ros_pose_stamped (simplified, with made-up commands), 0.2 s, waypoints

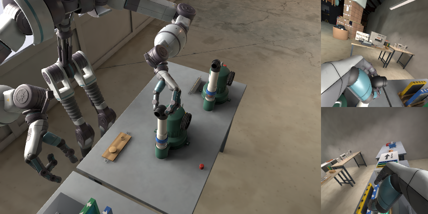R 661 -498 417, 74 21 -64, 26 -96 -1, 35, tips 21 20 153, 22 96 155, 9 55 93. L 672 -33 333, 19 -75 -64, -97 -22 -3, 33, tips 24 -33 152, 34 -86 155, 10 -86 154. Base. Camera 1171 -657 1125, -45 55 -70, 77 64 1
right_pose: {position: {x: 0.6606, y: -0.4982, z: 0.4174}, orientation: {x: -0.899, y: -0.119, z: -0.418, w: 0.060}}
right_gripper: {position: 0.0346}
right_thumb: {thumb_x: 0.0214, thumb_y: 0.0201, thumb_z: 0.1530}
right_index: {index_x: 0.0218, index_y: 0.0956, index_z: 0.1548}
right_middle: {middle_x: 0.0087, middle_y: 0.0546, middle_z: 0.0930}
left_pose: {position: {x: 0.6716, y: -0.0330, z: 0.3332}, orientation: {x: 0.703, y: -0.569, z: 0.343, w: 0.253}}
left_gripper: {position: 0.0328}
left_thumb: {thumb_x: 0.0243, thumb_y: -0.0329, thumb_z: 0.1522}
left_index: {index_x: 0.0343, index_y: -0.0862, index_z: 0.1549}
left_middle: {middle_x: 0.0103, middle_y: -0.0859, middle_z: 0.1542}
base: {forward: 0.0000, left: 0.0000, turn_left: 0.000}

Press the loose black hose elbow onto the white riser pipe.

right_pose: {position: {x: 0.6631, y: -0.4985, z: 0.4182}, orientation: {x: -0.899, y: -0.119, z: -0.418, w: 0.060}}
right_gripper: {position: 0.0352}
right_thumb: {thumb_x: 0.0216, thumb_y: 0.0199, thumb_z: 0.1531}
right_middle: {middle_x: 0.0087, middle_y: 0.0540, middle_z: 0.0925}
left_pose: {position: {x: 0.6727, y: -0.0344, z: 0.3330}, orientation: {x: 0.710, y: -0.564, z: 0.335, w: 0.255}}
left_gripper: {position: 0.0183}
left_thumb: {thumb_x: 0.0269, thumb_y: -0.0780, thumb_z: 0.1326}
left_index: {index_x: 0.0311, index_y: -0.0590, index_z: 0.1466}
left_middle: {middle_x: 0.0078, middle_y: -0.0615, middle_z: 0.1443}
